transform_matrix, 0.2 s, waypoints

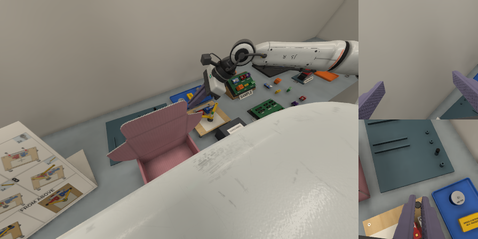R 423 -269 116, 27 42 -87, 85 -53 1, 11. L 407 295 513, 77 -58 -28, -63 -77 -13, 128. Base. Head -30 54. Camera 133 -37 508, 50 -30 -81, -51 -86 0
right matrix: 0.451 0.851 0.270 0.423 0.739 -0.526 0.422 -0.269 0.501 0.009 -0.865 0.116; gripper: 0.011
left matrix: 0.139 -0.626 0.767 0.407 -0.276 -0.768 -0.578 0.295 0.951 -0.131 -0.280 0.513; gripper: 0.128
base: 0.000 0.000 0.000
head: -0.530 0.947

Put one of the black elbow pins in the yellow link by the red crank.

right matrix: 0.453 0.852 0.262 0.382 0.740 -0.524 0.423 -0.297 0.497 0.002 -0.868 0.108; gripper: 0.000
left matrix: 0.140 -0.625 0.768 0.407 -0.277 -0.769 -0.576 0.295 0.951 -0.132 -0.280 0.513
